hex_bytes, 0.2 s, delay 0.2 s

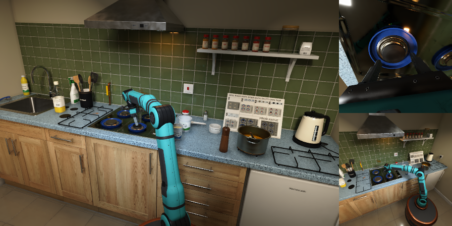R -233 673 1555, 24 97 4, -11 -1 99, 79. Base. Camera 720, 1 36 93, 100 -3 0

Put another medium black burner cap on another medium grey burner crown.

8048817CB6917615B93B1800800800
